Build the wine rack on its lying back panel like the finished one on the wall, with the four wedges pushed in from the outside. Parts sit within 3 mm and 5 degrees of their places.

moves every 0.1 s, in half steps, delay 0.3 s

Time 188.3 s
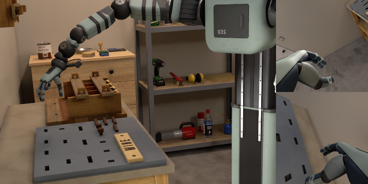C513 R408592635499600503427501431072t513497604i520581605m505582605r491534555e479511682 L605566515500600500573500568035t513484604i520437605m505437605r492466555e643461569

B501502547
B501502537
B500501526
B500500515
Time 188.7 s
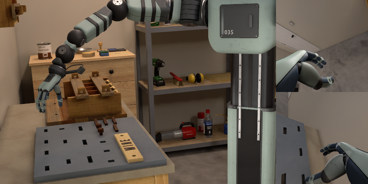C513 R418592598498600502441501419072t513497604i520581605m505582605r491534555e478511659 L633566516500600500560500580035t513484604i520437605m505437605r492466555e659461576

hold
hold
hold
hold
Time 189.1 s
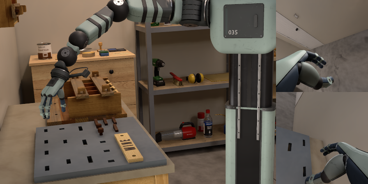C513 R423592584498600502447501415072t513497604i520581605m505582605r491534555e478511652 L644566518500600500554500584035t513484604i520437605m505437605r492466555e664461579

hold
R530506502500508500500t500502500i500499500m500499500
R556518504500518500500t500503500
R574526504500526500500t500510501i500495501m500495500r500500499
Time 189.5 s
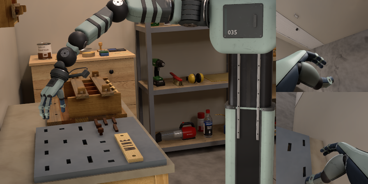C513 R422592585498600502447501415072t513497604i520581605m505582605r491534555e478511652 L643566518500600500554500584035t513484604i520437605m505437605r492466555e664461579

R584532503500530500500t500501500i500499500m500499500r501500500
R588534504498530502500i500499500m500499500
R592536504498532502500
R590536504500532500500
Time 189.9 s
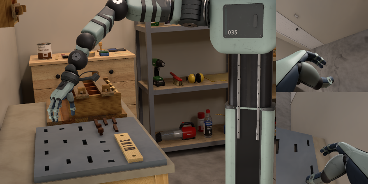C513 R432596585499600502437501422066t513501605i520580605m505580605r491534555e478509656 L643566518500600500554500584035t513484604i520437605m505437605r492466555e664461579

R591538502500532500500e506512452
R591536502500532500500e510518441
R590536504500532498500
R586534504498532500500
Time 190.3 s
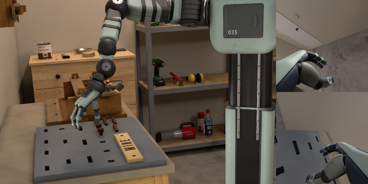C513 R452605586499600502420500440066t513500604i520579605m505579605r492534555e478510654 L643566518500600500554500584035t513484604i520437605m505437605r492466555e664461579

R586534504498532500500
R576532504498528500500
R560524502500522500500
R534512503500514500500
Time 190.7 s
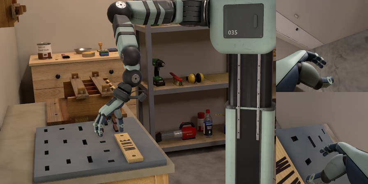C513 R471613587499600501408500460066t513500604i520579605m505579605r492534555e481514640 L643566518500600500554500584035t513484604i520437605m505437605r492466555e664461579

R510504503
hold
hold
hold
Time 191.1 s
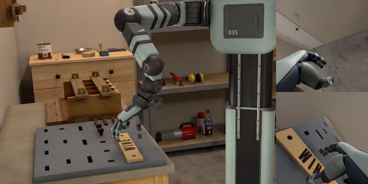C513 R485619587499600501403499476066t513500604i520579605m505579605r492534555e488520626 L643566518500600500554500584035t513484604i520437605m505437605r492466555e664461579

hold
R498498500
R498500502
hold
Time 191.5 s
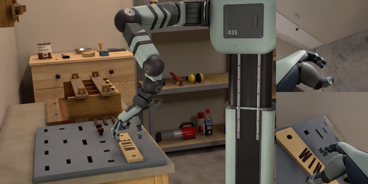C513 R485619587499600501403500476066t513500604i520579605m505579605r492534555e488520626 L643566518500600500554500584035t513484604i520437605m505437605r492466555e664461579

hold
R500498502
hold
R499506504t500501500
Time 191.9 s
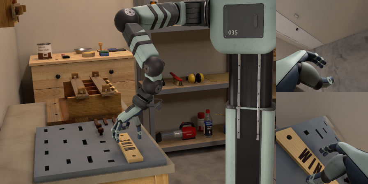C513 R484619587499600501403500476066t513500604i520579605m505579605r492534555e488520627 L643566518500600500554500584035t513484604i520437605m505437605r492466555e664461579

R495520509500502500500t500506500i500498500m500497500
R494530511t500502500i500499500m500498500
R499532508500502498500t500504500i500496500m500495500
R499524504t500505500i500493500m500493500
R502512502i500490500m500495500
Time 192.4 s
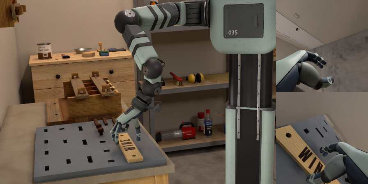C513 R483622588499600501403500477062t513503604i520578605m505578605r492534555e488521627 L643566518500600500554500584035t513484604i520437605m505437605r492466555e664461579

Rt500505500i500496500m500495500
Rt500504500i500495500m500495500
Rt500501500i500499500m500499500
Rt501514498i499492499m500494499r499500499
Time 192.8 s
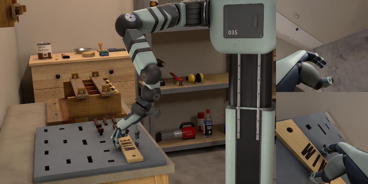C513 R483626588500600501403500478050t513508604i520570605m505572605r492534555e488524626 L643566518500600500554500584035t513484604i520437605m505437605r492466555e664461579

Rt502527494i499487498m500489497r499500497
Rt502532492i499484497m500486496
R500492502t501526494i499486498m500488497e497504508
R500480502t501523495m500488498r500500498e497494508
R500468502t501518497i499489499m500491499r500500498e495484507
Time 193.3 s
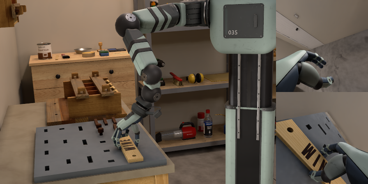C513 R483626588500600501403500478045t513511604i520569605m505569605r491534554e488524626 L643566518500600500554500584035t513484604i520437605m505437605r492466555e664461579

R500462502t501513498i499491499m499493499r500500498e493478507
R502452502t501510499i499493499m499495499r500500498
R502436502t501507500i499495500m500496500r500501498
R502420502t501506500m500497500
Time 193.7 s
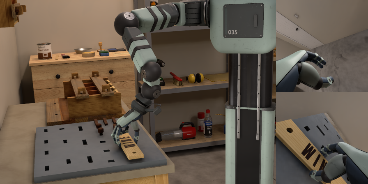C513 R483623589500600501403500478045t512511604i520568605m506569605r491534551e487522628 L643566518500600500554500584035t513484604i520437605m505437605r492466555e664461579

R502410502t501508500e503426504
R499406504500500502500t501512499i500494500m500495499r500501499e514406498
R502406502t501516498i500492499m500494499e522404499
R502416502t501517497i500491499m500493498r500501499e524412505
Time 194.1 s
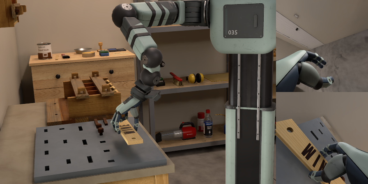C513 R483610588500600501402501478046t513510605i520568605m505569605r491535549e485514631 L643566518500600500554500584035t513484604i520437605m505437605r492466555e664461579

R501432504t501516498m500493499r500501499e521430509
R501454504t501515498i499492499e515454508
R500480502t501513498m500494499r500500499e508482501
Rt501512498i499493499
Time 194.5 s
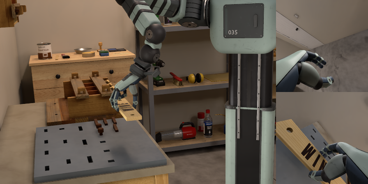C513 R483588588500600501402500478045t513511605i520568605m505569605r491536548e490490633 L643566518500600500554500584035t513484604i520437605m505437605r492466555e664461579

Rt501512499m500495499
Rt501511499i499494500
B498498499
B493491495
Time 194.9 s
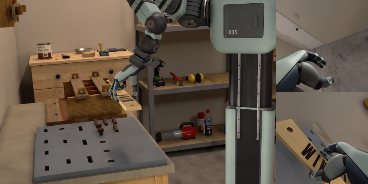C513 R483584589500600501402500478045t513510604i520568605m506568605r491536547e491488633 L643566518500600500554500584035t513484604i520437605m505437605r492466555e664461578

Rt501513499 B486482489
B479473484
B473466479
B468459475
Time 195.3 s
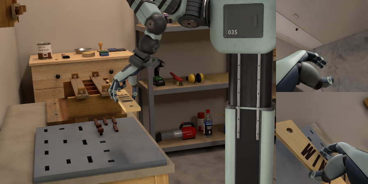C513 R482584590499600501402500478046t513510604i520568606m506568605r491536547e490488635 L642566519500600500554500584035t513484604i520437605m505437605r492466555e662461580

Ri500493499m499494499 B464454472
Rt501513498 B461451471
B460450470
B460451470
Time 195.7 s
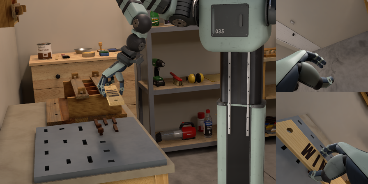C513 R467584619500600501401500486046t513510605i520568606m506569605r491536547e476488668 L620565537500600500560500580035t513484604i520437605m505437605r492466555e643461598

B461453470
B464456472
B469460476
B474466480
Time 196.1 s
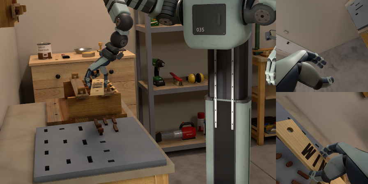C513 R452584653500600501400500494045t513510604i520568605m505568605r491536547e467488695 L599566558500600500567500575035t513484604i520437605m505437605r492466555e629461614

Rt500512499m500495499 B480475485
B487484490
B495493495
hold
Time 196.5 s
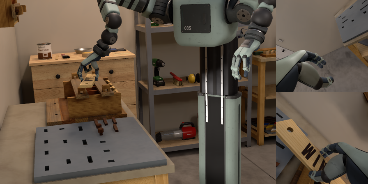C513 R441584685500600500400500501045t513510604i520568605m505568605r491536547e459488726 L580565580500600499572500569035t513484604i520437605m505437605r492466555e614461632

hold
hold
hold
hold
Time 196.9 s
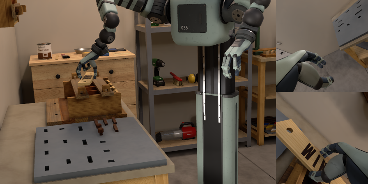C513 R439584693500600501400500503046t513510604i520568605m505568605r491536547e458488733 L576566584500600500573500568035t513484604i520437605m505437605r492466555e611461637

hold
hold
hold
R482504516500498500500
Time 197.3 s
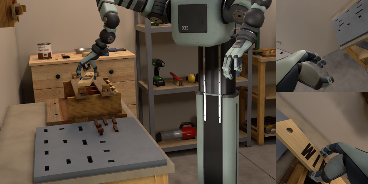C513 R439584692500600501400500503046t513510604i520568605m505568605r491536547e458488733 L576565584500600500573500568035t513484604i520437605m505437605r492466555e611461637

R461510535500494500500
R443514549500492500500
R430516557500490498500
R425518561500490498500
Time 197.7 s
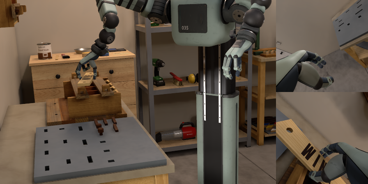C513 R437584693500600501400500503046t513510604i520568605m505568605r491536547e457488735 L576566583500600500573500568035t513484604i520437605m505437605r492466555e611461637

R425518561500490500500
R427518559500488500500
R428518557502488500500
R427520559502488500500e505538555
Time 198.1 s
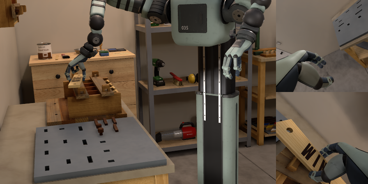C513 R422588705501600501400501496046t513510604i520568605m505568605r491536547e454494754 L576565584500600500574500568035t513484604i520437605m505437605r492466555e611461637

R427520559500490500500
R429524559500490500500t502512499
R430530555500490500500
R443540547502492500500
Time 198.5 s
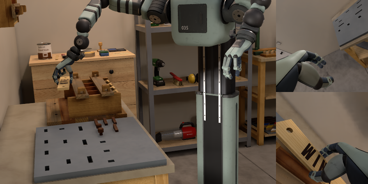C513 R403593720501600502401502486046t512510604i520568605m505568605r491536547e455503772 L576566584500600500573500568035t513484604i520437605m505437605r492466555e611461637

R457546537502494500500
R473556523500496500500
R488564513
R497560506
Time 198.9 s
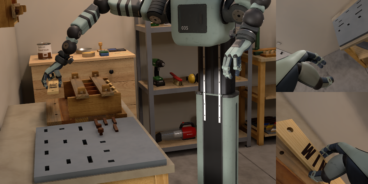C513 R390600730502600503402502480046t513510605i520568605m505568605r491536547e454507772 L576565584500600500573500568035t513484604i520437605m505437605r492466555e611461637

R502550500
R504528501
hold
R504496501t500513498
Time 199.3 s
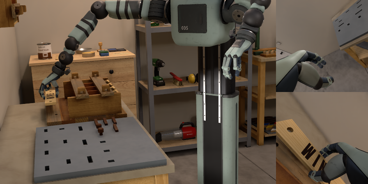C513 R385614733502600503402502478046t514510605i520568605m505568605r491536547e451514764 L576566584500600500573500568035t513484604i520437605m505437605r492466555e611461637

hold
hold
hold
hold
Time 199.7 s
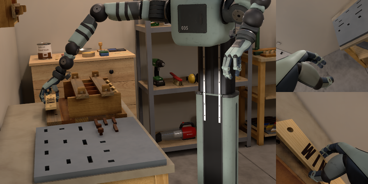C513 R385618733502600503402502478046t513510604i520568605m505568605r491536547e451516762 L576566584500600500573500568035t513484604i520437605m505437605r492466555e611461637

R504496501t500512499
hold
hold
hold
R514512504500500502500t501511499
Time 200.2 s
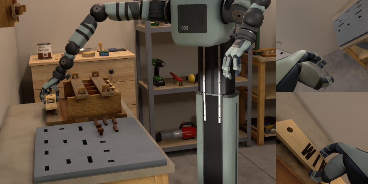C513 R386618733502600503402502478046t513510604i520568605m505568605r491536547e451516762 L576566584500600500573500568035t513484604i520437605m505437605r492466555e611461637

R524526505
R524530505
R520526503498498502500
R512518502
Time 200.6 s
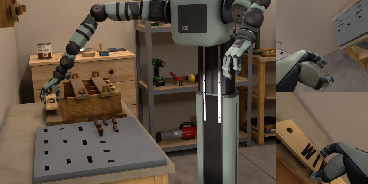C513 R386619733501600503402502478046t513510604i520568605m505568605r491536547e451516762 L576566584500600500573500568035t513484604i520437605m505437605r492466555e611461637

R506512501
R502506500
R502500500
hold
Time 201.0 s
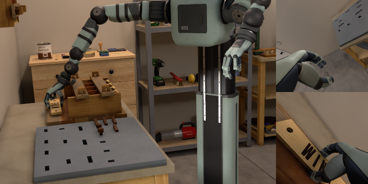C513 R390625734500600502403501477046t513510604i520568605m505568605r491536547e451519762 L576566584500600500573500568035t513484604i520437605m505437605r492466555e611461637

hold
R502498500t500506500i500497500m500498500
R502496500t500501500i501500500m500500501
Rt500499500i500501500m500501500
hold
Rt500499500i499501500m500501500
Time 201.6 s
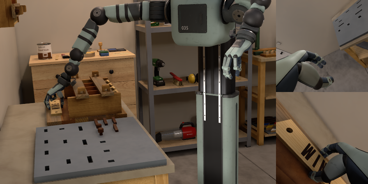C513 R390626734500600502403501477047t513509604i520568605m505569605r491536547e451520761 L576566584500600500573500568035t513484604i520437605m505437605r492466555e611461637

R502492502t500499500i500502500m500502500
R502470500t500495500i500505500m500505500
R502442500t500493500i500508500m500508500r500499504
R504418501t500493500i500508500m500507500r500498505e515460554
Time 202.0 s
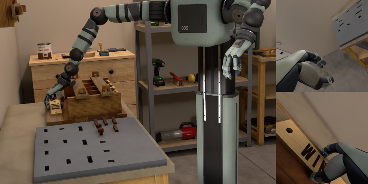C513 R390625734500600502403501477050t513507604i520570605m505570605r491536547e451520761 L576566584500600500573500568035t513484604i520437605m505437605r492466555e611461637

R506402499t500496500i500505500r500498506
R512396489500496500500r500499504
R517400476500494500500t500502500i500498500m500498500r500500504
R528414453500490500500t500506500i500494500m500494500
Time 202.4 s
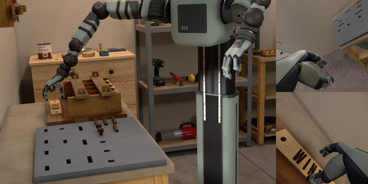C513 R390612734500600502403501478064t512501605i520578605m505577605r491535551e452514769 L576566584500600500573500568035t513484604i520437605m505437605r492466555e611461637

R541430435500486500500t500509500i500491500m500491500
R549454422500484500500t500511500i500489500m500489500
R554474414500482502500t500504500i500498500m500498500
R558490413500482500500t501514499i499493500m500493499r500500498
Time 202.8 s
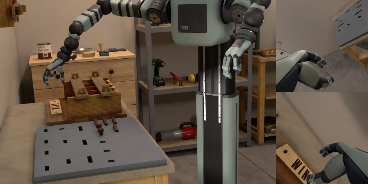C513 R395593727500600502404501472059t513503605i520575605m505574605r491534555e457508780 L576565584500600500573500568035t513484604i520437605m505437605r492466555e611461637

R558496413500482500500t500501500i500498500m500498500r501500500
R556498413500480500500t500502500i500496500m500497500e487480432
R556498411498480500500t500508499i500495499m500495499r500499500
R556498413498482500500t499500500i500499500m500499500r500500501
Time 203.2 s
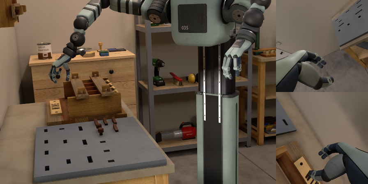C513 R406588708500600502409501460039t513515604i520567605m505566605r491534555e455500771 L576566584500600500573500568035t513484604i520437605m505437605r492466555e611461637

R556496413498482500500t500499500
R556496413500482500500
R556498411500480500500
R556498413498480500500m500501500
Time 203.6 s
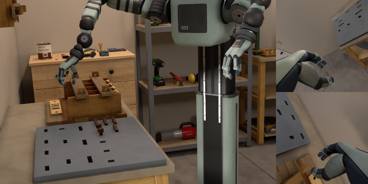C513 R420588685500600501416500445034t512516604i520564605m505563605r492534556e453495752 L576566584500600500573500568035t513484604i520437605m505437605r492466555e611461637

R556498415498482500500t500499500e510502427
R554498414500482500500e514506427
R554498412500480500500
R554498414498482500500 L502498502
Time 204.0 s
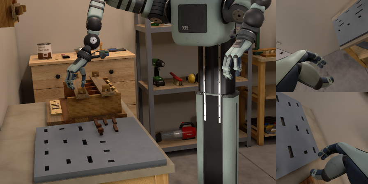C513 R433588665500600501425500434037t513515604i520564605m505565605r492534556e455493735 L576566584500600500573500568035t513484604i520437605m505437605r492466555e611461637

R554498412498482500500
R554504414500482500500
R554514416500482500500
R549536424498484500500
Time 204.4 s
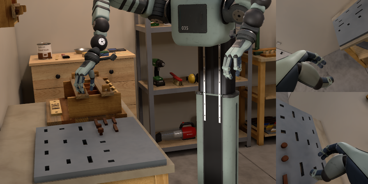C513 R443589648500600501434501425038t513514604i520564605m505565605r492534556e459494723 L576566584500600500573500568035t513484604i520437605m505437605r492466555e611461637

R539560437498486500500
R521582462
R508592487500496502500
R500582502e507570481
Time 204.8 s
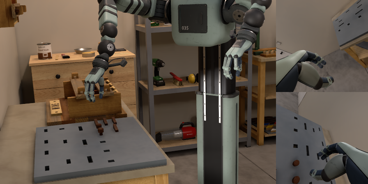C513 R455595630500600501445501417038t513514604i520564605m505565605r492534556e466499707 L576566584500600500573500568035t513484604i520437605m505437605r492466555e611461637

R499562504498500500500e503558490
R499534504
hold
R499498504
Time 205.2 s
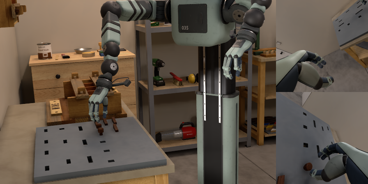C513 R457613626500600501447501415038t513514604i520564605m505565605r492534556e469513699 L576566584500600500573500568035t513484604i520437605m505437605r492466555e611461637

R499498504
hold
hold
hold
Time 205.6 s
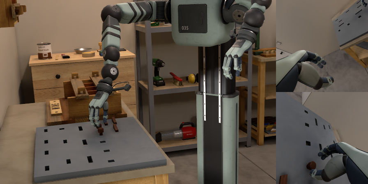C513 R457616626500600500447500415038t513514604i520564605m505565605r492534556e470517699 L576566584500600500573500568035t513484604i520437605m505437605r492466555e611461637

R497498504
hold
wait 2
R499512504t500501500i500499500
R499526504t500507499i500497499m500497499r500500499
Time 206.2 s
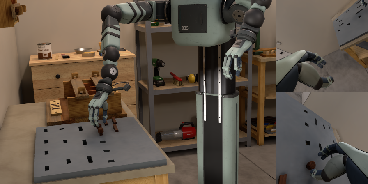C513 R457616626500600500447500415038t513514604i520564605m505565605r492534556e469517699 L576566584500600500573500568035t513484604i520437605m505437605r492466555e611461637

R501532504t500501500i500498500m500499500
R501528504t500503500i500496500m500496500
R499516504t500505501i500493501m500494501
R500504502t500509500i500495500m500490500
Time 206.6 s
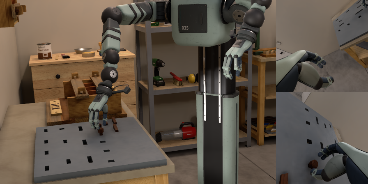C513 R457621627500600500447500415032t513518604i520562605m505563605r492534555e470521698 L576566584500600500573500568035t513484604i520437605m505437605r492466555e611461637

Rt500504500i500495500m500495500r500500501
Rt500504500i500496500m500495500
Rt501510497i499493498m500496498r500500499
Rt502522492i498488496m500490496r500500497
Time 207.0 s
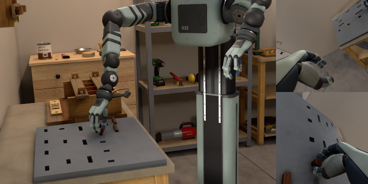C513 R456623627500600500447500415021t513523605i520557606m505556605r492534555e471523698 L576566584500600500573500568035t513484604i520437605m505437605r492466555e611461637

Rt503528488i498485495m500488494
R501496504t502523490i498487495m500490495r500500498
R501488504t502521492r500500498
R500478502t502519493i498488496m499490496r500500498
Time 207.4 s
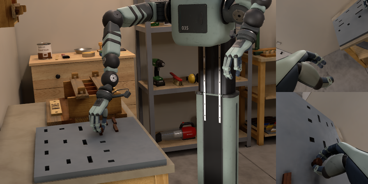C513 R456623627500600500447500415015t513526604i520554605m505553604r492534554e471523698 L576566584500600500573500568035t513484604i520437605m505437605r492466555e611461637

R500472502t502517494i499489497m499492497r500500498
R499470504t502515495i499491498m500493498r500500498
R501466504t502513496m500494498r500500498
R502464502t501511497i498493498m500495498r500500498
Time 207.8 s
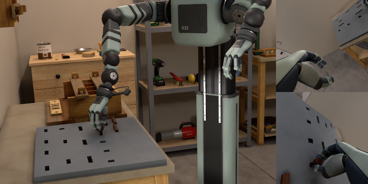C513 R457619627500600500447500415014t513526604i520554605m505553604r492534551e470519698 L576566584500600500573500568035t513484604i520437605m505437605r492466555e611461637

R500476502t501509498m500496499r500501498
Rt501508498i499494498m500497499
Rt501508498
Rt501508498i499495499m500498499r499501499
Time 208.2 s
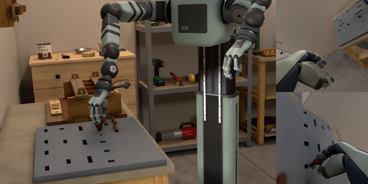C513 R457613627500600500447500415015t513526604i520554606m505553605r492534549e469515699 L576566584500600500573500568035t513484604i520437605m505437605r492466555e611461637

R502494502t501507498i499496499
R502474502
R499448504
R494424511
